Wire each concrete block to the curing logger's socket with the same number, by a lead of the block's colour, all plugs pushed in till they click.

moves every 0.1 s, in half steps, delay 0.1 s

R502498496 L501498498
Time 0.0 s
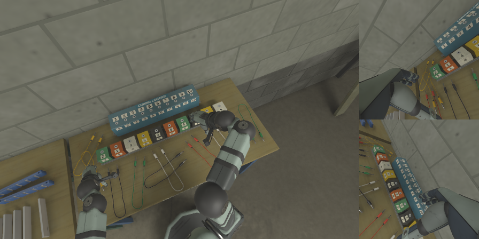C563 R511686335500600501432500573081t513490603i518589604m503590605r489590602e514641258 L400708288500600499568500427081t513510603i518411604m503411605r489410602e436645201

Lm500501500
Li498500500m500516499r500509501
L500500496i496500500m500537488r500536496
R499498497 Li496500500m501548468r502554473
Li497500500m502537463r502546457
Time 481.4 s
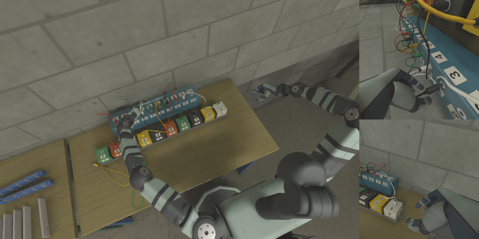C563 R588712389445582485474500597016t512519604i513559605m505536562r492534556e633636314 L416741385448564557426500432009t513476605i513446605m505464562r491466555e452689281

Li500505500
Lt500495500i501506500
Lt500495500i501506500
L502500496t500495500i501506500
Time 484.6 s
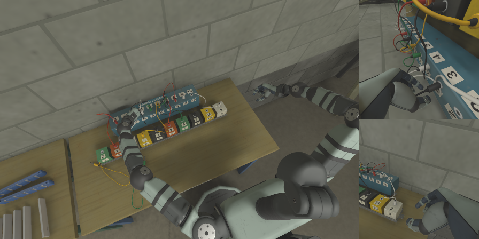C563 R589712389445582485474500597016t512519604i513559605m505536562r492534556e633636314 L415742385448565556426500432005t513473604i513446605m505464562r492466555e452689281

L502502496t500496500i501504500
Lt500496500i501504500
Lt500496500i501504500
Lt500496500i500504500
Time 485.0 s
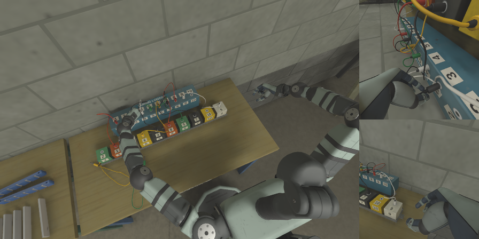C563 R588712389445582485474500597016t512519604i513559605m505536562r492534556e633636314 L415742384448565556426499432000t513468604i514450605m505464563r492466555e452689281

Lt500496500i500504500
L502506496t500501500i500504500
L502518496t500499500i500502500
L500530494t500491497i501508497m500500499r500500499
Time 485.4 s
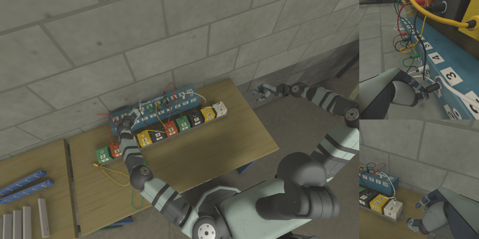C563 R589712389445582485474500597016t512519604i513559605m505536562r492534556e633636314 L415743384448565556426500432000t512468605i513453606m505464563r492466555e452690281

L501538492t501486495i502512495m500500497r500500497
L502552490t503482493i503515493
L500564489t504482493i503518493m500500497
L500572489t506480492i504521491m500500497r500500498
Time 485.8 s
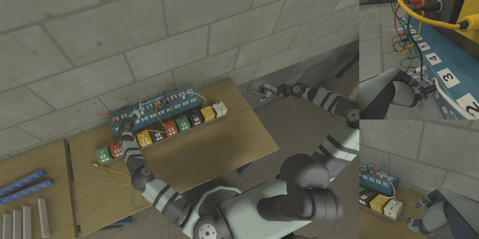C563 R589712389444582486474500597016t512519604i513559605m505536562r492534556e633636314 L415746384447562558427501432000t502464602i514450606m505463560r492466552e452694282

L500564489t512480492i503524489r500500498
R496500500 L501560487m500500497r500500498
L501556487r500500498
L499542491m500500497r500500498
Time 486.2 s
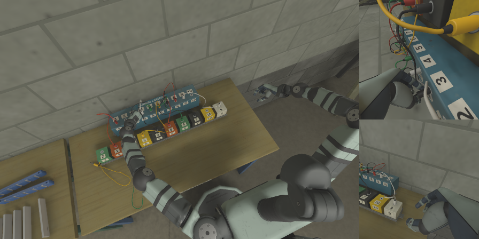C563 R589712389444582486474500597016t512519604i513559605m505536562r492534556e633636315 L416749384447562559427502432000t494463600i514451606m506463556r492466550e452696282

L499518493
L500496496m500500498r500499498
L500478496
L502474494t516482494m500499498
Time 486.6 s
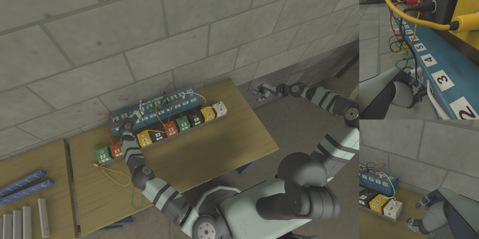C563 R588712390445582485474500597016t512519604i513559605m505536562r492534556e633636314 L415746385448565556427500432000t503462602i515453606m506463554r492465548e453693282

hold
Lr500499499
hold
hold
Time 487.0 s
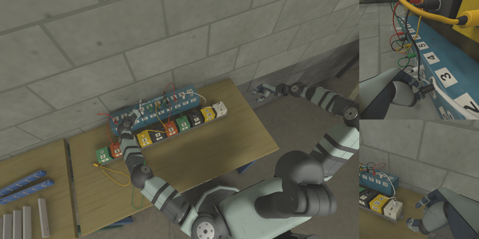C563 R588712389445582485474500597016t512519604i513559605m505536562r492534556e633636314 L415746385448565556427500432000t506462602i515453606m506462553r492464547e453692282

L508496490t508487494i502518491m500500501r500500501
L506504490t507498499i500508496m500501504r500501504
L506506490t507510502i498496500m500500505
Lt507514502i498492500m500501505r500502506
L506504492t509514502i499492500r500501506
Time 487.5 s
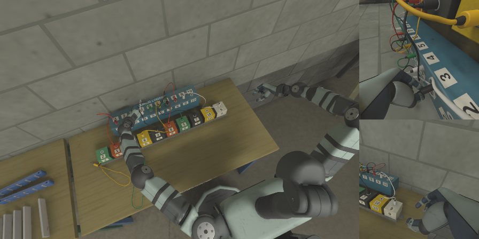C563 R589712389445582485474500597016t512519604i513559605m505536562r492534556e633636314 L415746385448565556426500432001t507470604i513450605m506463557r492465551e453692282

Lt508511501i499493500m500500502r500501504
L501486498t503504500i500498500m500500502r500500502
L501472498t500499500m500500504
L501470498t498494500i500504500
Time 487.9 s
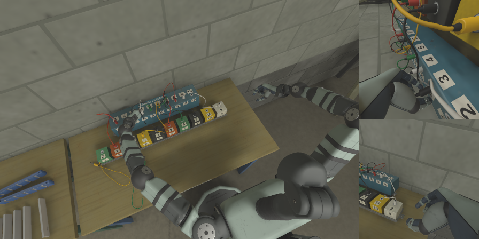C563 R588712389445582485474500597016t512519604i513559605m505536562r492534556e633636314 L415745384448565556426500432012t514478604i513444605m506463560r492466555e453691282

Li500505500
Lt499495500
L502500496t500496500i501505500
Lt500496500i501505500
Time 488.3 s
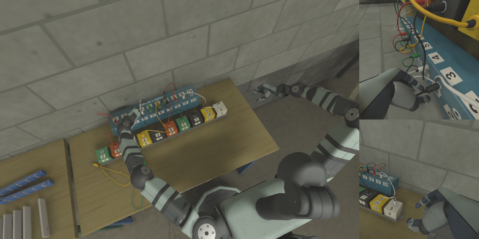C563 R589712389445582485474500597016t512519604i513559605m505536562r492534556e633636314 L415742384448565556426500432004t513472604i513449605m506463563r492466555e453690282

L502500496t500496500i501505500
Lt500496500i501505500
Lt500496500i501505500
L503506497t500495500i501505499
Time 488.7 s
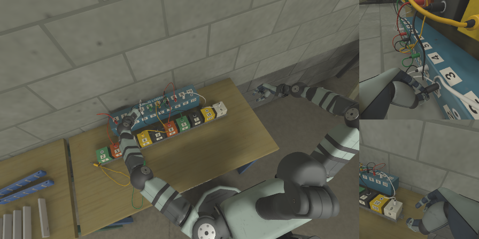C563 R589712389445582485474500597016t512519604i513559605m505536562r492534556e633636314 L415743384448565556426500432000t513468605i514453606m506463563r492466555e452690282

L504518495t500495498i500506497m500500499
L506530496t501487496i502514495m500500497r500500498
L507542494t503481492i503520492
L509552493t504478491i504523490m500500497r500500497
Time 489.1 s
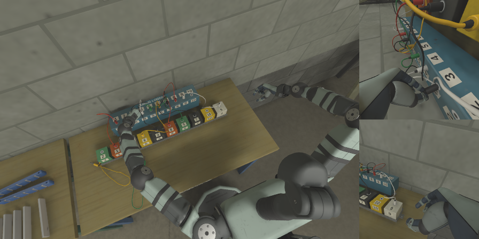C563 R589712389445582486474500597016t512519604i513559605m505536562r492534556e633636314 L416743385448563557427501432000t510467605i514454606m506463561r492466554e452691282

L509566493t505477490i505524488m500500497
L510574491r500500498
L510570491m500500497r500500498
L511560489t516478492r500500498
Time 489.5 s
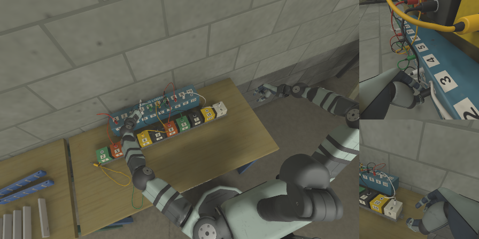C563 R589712389445582486474500597016t512519604i513559605m505536562r492534556e633636315 L416747385447562558427501432000t498466602i514455606m506463558r492466552e453694282

L497498501500500500500
Lt519479494m500500498r500500498
hold
hold
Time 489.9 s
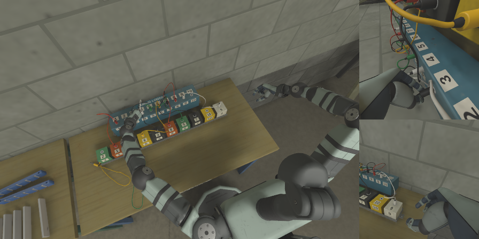C563 R588712389445582485474500597016t512519604i513559605m505536562r492534556e633636314 L415747386447561559427502432000t502465602i514458605m506463555r492466550e452693282

Li504521490m500499498r500499498
hold
L506506492t512482493i504519490r500499499
Lt511490497i502510495m500501503r500501502
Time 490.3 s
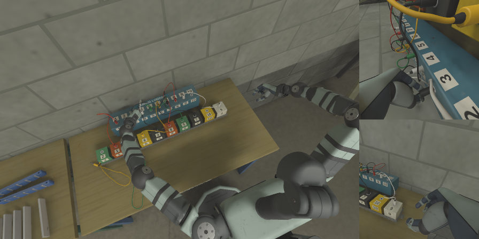C563 R588712389445582485474500597016t512519604i513559605m505536562r492534556e633636314 L415747386447561559427502432000t502465602i514458605m506462553r492465548e453693282

L506504492t510498501i500501499m500502506r500501506
L506502492t510507502i499492500m500500507r500501507
Lt511511502i498488500m500500505
Lt512516501i498484499m499500504r500500503
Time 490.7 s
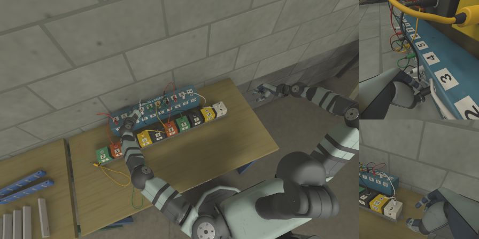C563 R589712389445582485474500597016t512519604i513559605m505536562r492534556e633636314 L415746386447561559427502432000t505470604i514452605m506463560r492466554e452693282

R501500498 L505508493498500499500t513515500i499488500m499500502
Lt507511499i500494500m500500502
L503496497t499502500
L507488492t496498501
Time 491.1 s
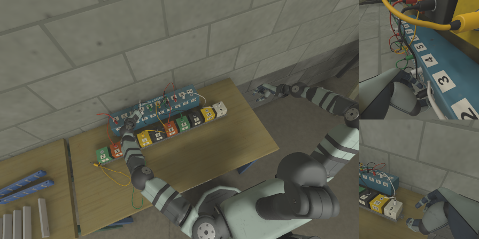C563 R588712389445582485474500597016t512519604i513559605m505536562r492534556e633636314 L416747385447562558427501432020t517484604i513441605m505464562r492466555e452693282

L512480486t496496501
L516472481t498497500
L517468479
L516466481
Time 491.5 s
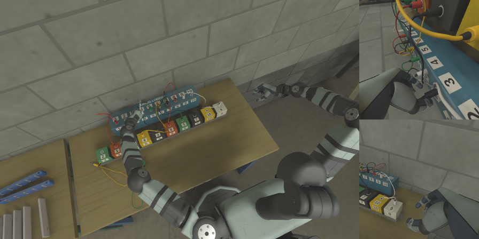C563 R589712389445582485474500597016t512519604i513559605m505536562r492534556e633636314 L419742382447562558427502432015t513480604i513441605m506464563r492466555e450686277

L514466482
L512468487
L509472489
L507478492
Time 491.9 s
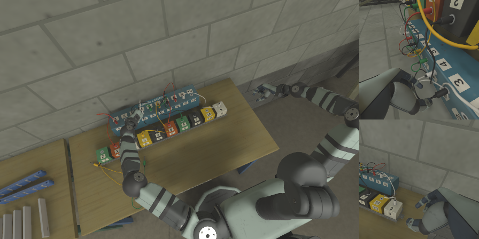C563 R588712389445582485474500597016t512519604i513559605m505536562r492534556e633636314 L421735380447562558427501432015t513480604i513441605m506464563r492466555e449679273

L505484493
hold
hold
hold
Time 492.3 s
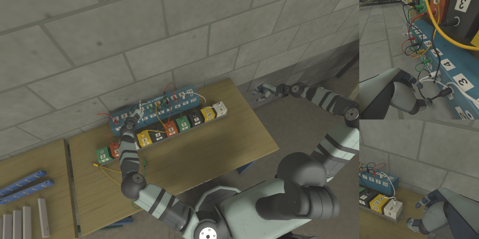C563 R588712389445582485474500597016t512519604i513559605m505536562r492534556e633636314 L421734379447562558427501432015t513480604i513441605m506464563r492466555e449678272

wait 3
L498498495 B500501498
L497498492500498500500 B500502496
L494498489 B499503494
L493498486500496500500 B499504493
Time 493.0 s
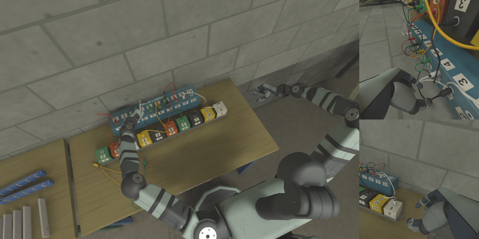C563 R589712389445582486475500597016t512519604i513559605m505536562r492534556e633636313 L421734379447562558427501432015t513480604i513441605m506464563r492466555e448678272

L492498484 B499504492
L490498483500496500500 B499505490
L488500482500496500500 B498506488
L487498479500494500500 B498507486
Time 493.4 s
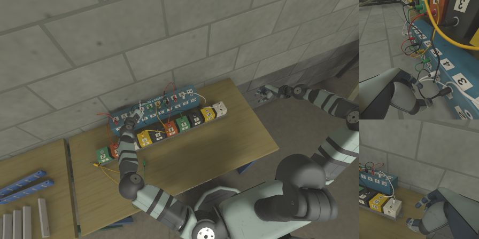C563 R592712387444582488478500598016t512519604i513559605m505536562r492534556e633636310 L421734379447562558427501432015t513480604i513441605m506464563r492466555e446677272

L484498476500494500500 B498507486
L482496475502494501500e489504480 B498508484
L481500473500492500500 B497509483
L480500470500492500500 B497509481
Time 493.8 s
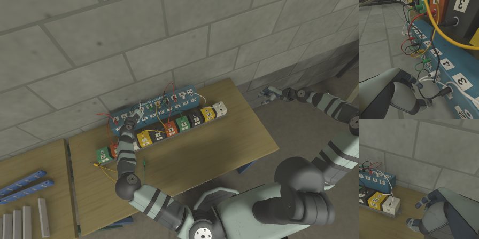C563 R596712383444582490483500599016t512519604i513559605m505536562r492534556e634636305 L421734379447562558427501432015t513480604i513441605m506464563r492466555e443676271

L478498469500492500500 B497509481
L480496470500492500500 B498510480
L479498468500490500500 B498511478
L477500467500492500500 B497512477
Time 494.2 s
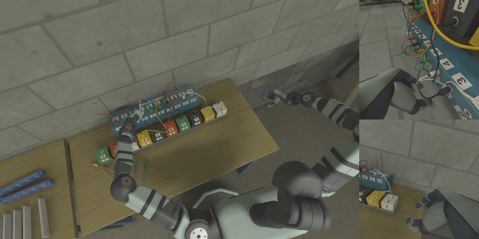C563 R600712379443582493488500599016t512519604i513559605m505536562r492534556e634636298 L421734379447562558427501431015t513480604i513441605m506464563r492466555e439675270

L473500465500490500500 B497512477
L474498463500490500500 B497512476
L475498462500490500500 B497512475
L474498463500490500500 B496512475
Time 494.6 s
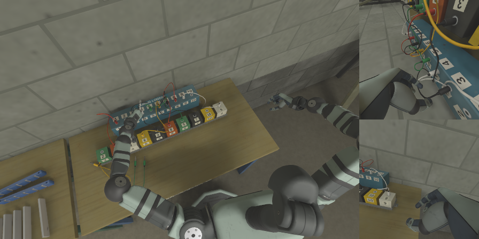C563 R605712373443582497495500600016t512519604i513559605m505536562r492534556e633636290 L420734379447562558427501431015t513480604i513441605m506464563r492466555e434675270

L474498463500490500500 B497512476
L475498462500490500500 B497512475
L475500462500490500500 B497513475
L474498463500490500500 B496513475
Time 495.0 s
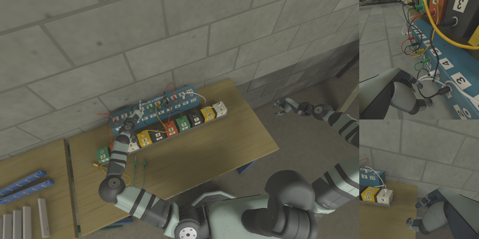C563 R611712367443582501502500600016t512519604i513559605m505536562r492534556e632636282 L420734379447562558427501431015t513480604i513441605m506464563r492466555e428675269

L472498463500490500500e484512465 B497512475
L474498463500490500500 B497512475
L476498464500490500500 B497512476
L475498466500490500500 B497512476
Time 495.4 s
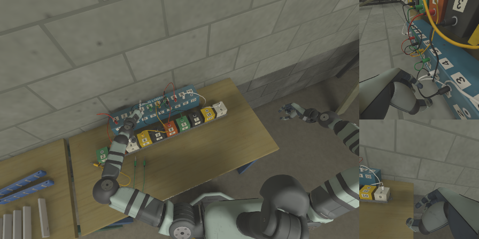C563 R616712359443582506510500599016t512519604i513559605m505536562r492534556e631636274 L420734379447562558427501431015t513480604i513441605m506464563r492466555e422677268

L474500463500490500500 B497512476
L477498467500490500500 B497511478
L479498468500492500500 B497511479
L479498468500492500500 B497510479
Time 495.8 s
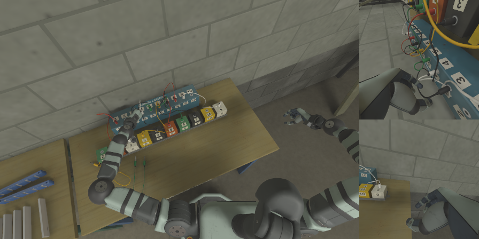C563 R619712353444582510517500599016t512519604i513559605m505536562r492534556e629636266 L420734378447562558427501431015t513480604i513441605m506464563r492466555e417681268

L478498469500492500500 B497510480
L481498473500492500500 B498509482
L483498473500492500500 B498509482
L482498475500494500500 B498508484
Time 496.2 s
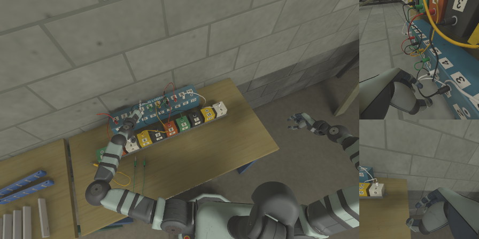C563 R622712348444582513522500598016t512519604i513559605m505536562r492534556e627636260 L420734378447562558427502431015t513480604i513441605m506464563r492466555e412686268

L486498477500494500500 B498507485
L486496477502494501500 B498506487
L489496480502496501500 B498506488
L490498483500496500500 B498506490
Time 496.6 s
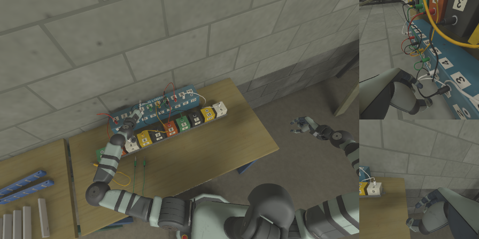C563 R624712343445582515526500597016t512519604i513559605m505536562r492534556e625636256 L420734378447562558427502431015t513480604i513441605m506464563r492466555e409696267

L491498485500496500500 B499505491
L493498486500496500500 B499503492
L496498490 B499502494
L499498491 B499502496
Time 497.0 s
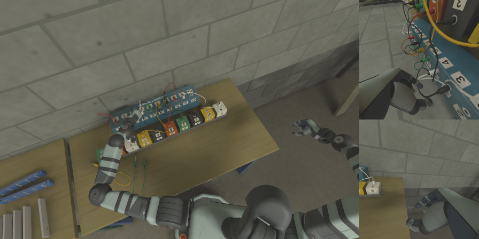C563 R625712341445582516529500596016t512519604i513559605m505536562r492534556e624636254 L420734379447562558427502432015t513480604i513441605m506464563r492466555e409703268

L499496493
L500498496500498500500
hold
hold
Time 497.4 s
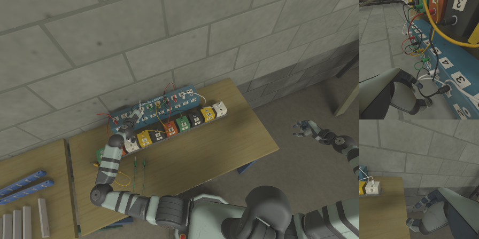C563 R625712340445582517529500596016t512519604i513559605m505536562r492534556e624636253 L420734378447562558427502431015t513480604i513441605m506464563r492466555e408704268

hold
hold
L488496497490502492500i500499500
L474496500481504484500t500496500i500503500
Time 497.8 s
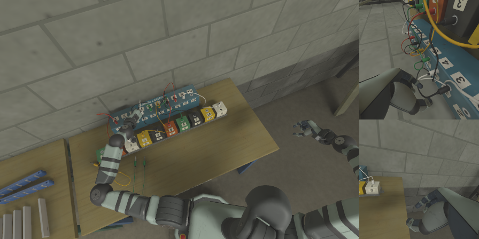C563 R625712340445582517529500596016t512519604i513559605m505536562r492534556e624636253 L420734378447563557427502431015t513480604i513441605m506464563r492466555e408702269

L464498505474506479500e508412529
L462506508470506477500e519408542
L467514517469506475500t500496500i500503500e532420565
L473516524469506475500i500503500e543436576
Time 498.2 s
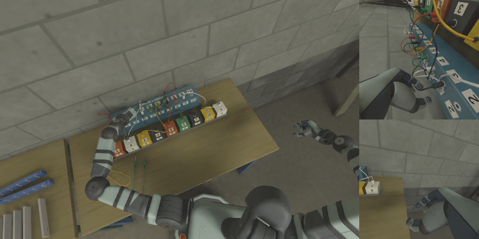C563 R625712340445582517529500596016t512519604i513559605m505536562r492534556e624636253 L412736380460580545425500434010t513476604i513444605m506463563r492466555e412684277

L483526525472506478500e547464582
L491534522479504483500i500501500e543488574
L499536519487502490500t500494498i501505499m500500498r500500499e529510551
L503534514t499500500i499499501m499500500r500500501e517516533
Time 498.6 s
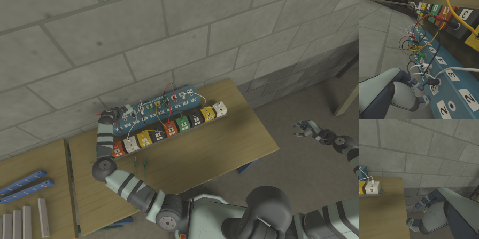C563 R626712340445582517529500596016t512519604i513559605m505536562r492534556e624636253 L410741385475592531423500436005t513474604i513448604m506463563r492466555e420679292

L503532510t500497499i500498501r500499500
L500530506t500494499i500500501m500500498r500500498
Lt500502500i499491503m500500501r500501500
Lt500497499i499498501m500500499r500501500
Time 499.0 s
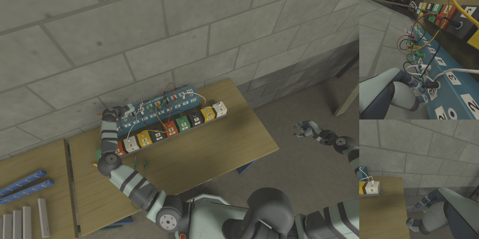C563 R626712340445582517529500596016t512519604i513559605m505536562r492534556e624636254 L411745387475592530423500436000t513469603i514455603m505463561r492466554e422681294

Lt499505501i498492502m500500501r500500501
L500498494502500501500i499494502
Li499493502
Lt500502501
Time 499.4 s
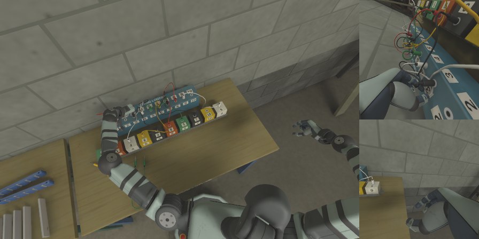C563 R625712340445582517529500596016t512519604i513559605m505536562r492534556e624636253 L411746388475592530423500436005t512473604i513447606m505463562r492466555e421682294

hold
hold
L502504496i500500501
L502508496
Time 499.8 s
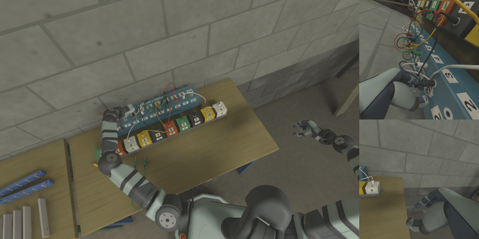C563 R625712340445582517529500596016t512519604i513559605m505536562r492534556e624636253 L411746388475592530423500436007t512474605i513445606m505463562r492466555e421682294

L500510496i500501500
L501512498i500502499
L501512498
L501510498t500498500i501505500
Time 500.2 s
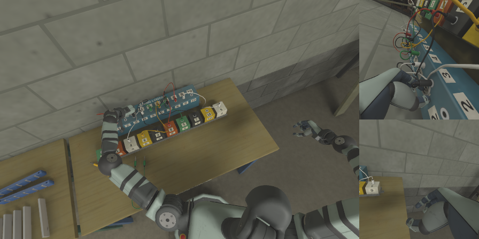C563 R625712340445582517529500596016t512519604i513559605m505536562r492534556e624636253 L411749388475592530423500436006t512474605i513447606m505463562r492466555e421683294

Lt500495500i501506500
L502506496i501506500
L500504496t500494500i501508499
Lt500495500i501508499
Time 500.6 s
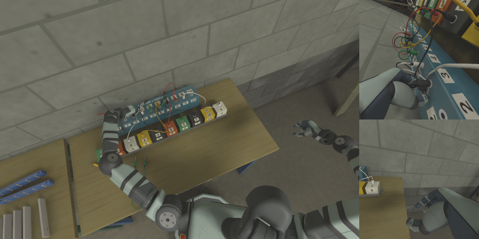C563 R625712340445582517529500596016t512519604i513559605m505536562r492534556e624636253 L411749388475592531423501437000t512469605i513451606m505464562r492466555e421683294

Lt500495500i501509498
Lt500494500i501509498
Lt500494500i501508498
Lt501493499i501503499
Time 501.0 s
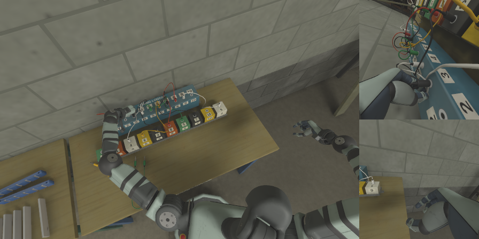C563 R625712340445582517529500596016t512519604i513559605m505536562r492534556e624636253 L411749388475592531423500436000t512465605i514455606m505464562r492466555e421683294

L496504498t501492497i501509497
L495504502t502486495i503515494m500500498r500500498
L493504506t502482493i504520491m500500497
L491504507r500500497
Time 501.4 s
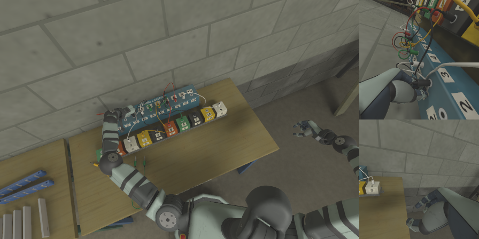C563 R625712340445582517529500596016t512519604i513559605m505536562r492534556e624636253 L410749388475592530423500437000t512463605i514456606m505464561r492466554e422684296

L486504507m500500497
L483504510m500500497r500500498
L485504509r500500498
L488504508m500500497r500500498
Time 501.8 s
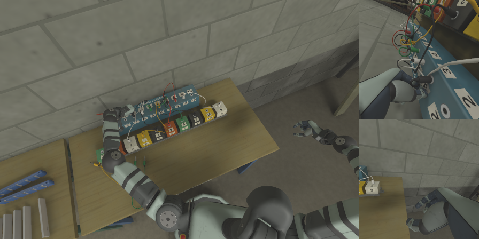C563 R625712340445582517529500596016t512519604i513559605m505536562r492534556e624636253 L408749390475592531423500437000t512463605i514456606m505464557r492466552e424685298

L489504506r500500498
L491504505m500500498r500500498
L491504505m500500498r500499498
Lm500499498
